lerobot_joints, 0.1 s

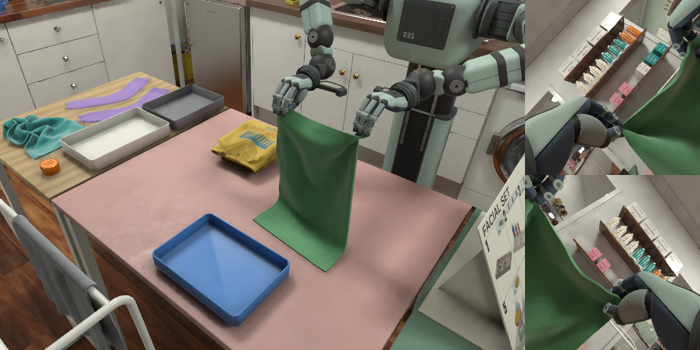R joints 121 16 32 105 12 63 -24, 650 -110 1084, 72 3 -70, 70 4 72, 0, tips 13 36 103, 17 48 105, 3 49 104, -10 44 103. L joints 100 37 62 108 -9 58 -77, 638 80 1104, 71 -13 -69, -68 11 -72, 0, tips 13 -39 102, 18 -46 104, 3 -48 105, -10 -43 102. Torso joints 802. Base. Camera 1349 393 1534, -62 -51 -59, -63 77 0
{"right_j1.pos": 121.3, "right_j2.pos": 16.1, "right_j3.pos": 31.5, "right_j4.pos": 105.4, "right_j5.pos": 12.1, "right_j6.pos": 62.8, "right_j7.pos": -24.1, "right_grip.pos": 0, "right_thumb_x.pos": 12.7, "right_thumb_y.pos": 35.9, "right_thumb_z.pos": 102.6, "right_index_x.pos": 17.3, "right_index_y.pos": 48.3, "right_index_z.pos": 105.1, "right_middle_x.pos": 3.1, "right_middle_y.pos": 48.7, "right_middle_z.pos": 104.1, "right_ring_x.pos": -10.4, "right_ring_y.pos": 43.7, "right_ring_z.pos": 102.5, "left_j1.pos": 100.1, "left_j2.pos": 37.2, "left_j3.pos": 61.7, "left_j4.pos": 108.2, "left_j5.pos": -9.1, "left_j6.pos": 58.4, "left_j7.pos": -76.5, "left_grip.pos": 0, "left_thumb_x.pos": 12.8, "left_thumb_y.pos": -39.5, "left_thumb_z.pos": 101.9, "left_index_x.pos": 17.8, "left_index_y.pos": -45.7, "left_index_z.pos": 104.2, "left_middle_x.pos": 3.3, "left_middle_y.pos": -47.6, "left_middle_z.pos": 105.0, "left_ring_x.pos": -10.2, "left_ring_y.pos": -43.1, "left_ring_z.pos": 102.5, "t1.pos": 801.7, "forward.pos": 0.0, "left.pos": 0.0, "turn_left.pos": 0.0}

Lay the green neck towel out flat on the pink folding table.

{"right_j1.pos": 120.5, "right_j2.pos": 16.7, "right_j3.pos": 31.9, "right_j4.pos": 108.5, "right_j5.pos": 13.0, "right_j6.pos": 65.6, "right_j7.pos": -23.5, "right_grip.pos": 0, "right_thumb_x.pos": 14.3, "right_thumb_y.pos": 43.8, "right_thumb_z.pos": 99.7, "right_index_x.pos": 16.9, "right_index_y.pos": 40.5, "right_index_z.pos": 102.0, "right_middle_x.pos": 3.3, "right_middle_y.pos": 46.7, "right_middle_z.pos": 103.2, "right_ring_x.pos": -10.4, "right_ring_y.pos": 43.7, "right_ring_z.pos": 102.6, "left_j1.pos": 100.4, "left_j2.pos": 37.6, "left_j3.pos": 58.3, "left_j4.pos": 111.6, "left_j5.pos": -13.4, "left_j6.pos": 60.9, "left_j7.pos": -78.3, "left_grip.pos": 0, "left_thumb_x.pos": 14.3, "left_thumb_y.pos": -45.4, "left_thumb_z.pos": 99.5, "left_index_x.pos": 17.1, "left_index_y.pos": -40.8, "left_index_z.pos": 102.3, "left_middle_x.pos": 3.5, "left_middle_y.pos": -44.8, "left_middle_z.pos": 103.7, "left_ring_x.pos": -10.2, "left_ring_y.pos": -43.9, "left_ring_z.pos": 102.5, "t1.pos": 801.6, "forward.pos": 0.2, "left.pos": -0.1, "turn_left.pos": 0.0}
